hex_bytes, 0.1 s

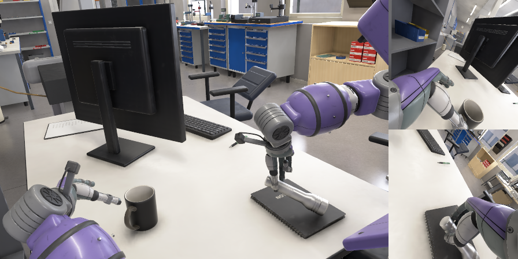R 196 467 705, 6 99 -16, 37 12 92, 23, tips 18 26 125, 24 64 125, 6 64 125, -10 43 56. L -241 387 586, 53 57 63, 77 0 -64, 92, tips 15 7 124, 21 -97 127, 4 -101 125, -12 -101 122. Camera 545, -3 38 92, 100 7 0

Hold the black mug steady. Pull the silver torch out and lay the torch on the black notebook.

82C82785C7DE74E86FEAE8008008008008008008008008008008008008008008008008008000A0800800800800800800800800800800800800
